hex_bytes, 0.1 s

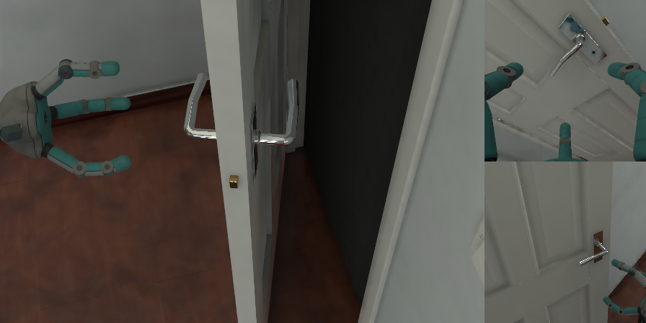R -234 911 721, 99 4 12, -1 98 -21, 143, tips 0 -82 179, 71 41 179, -70 40 179. Camera 1918, -3 83 56, 100 4 0

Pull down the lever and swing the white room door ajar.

done
